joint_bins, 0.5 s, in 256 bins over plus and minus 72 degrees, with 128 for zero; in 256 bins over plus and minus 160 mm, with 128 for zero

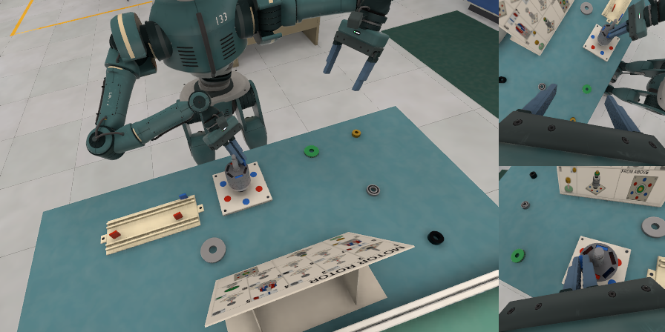R joints 59 29 -79 128 -150 83 62, 406 1 954, 55 33 -77, 51 -86 0, 6. L joints 92 74 -64 106 -66 96 -33, 411 302 1159, 13 -40 -91, -95 -31 0, 90. Torso joints 423. Base. Camera 935 -53 1591, -61 9 -79, 28 95 -11

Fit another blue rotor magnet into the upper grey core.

127 128 127 128 126 127 128 0 128 128 128 128 128 128 128 209 128 128 128 128
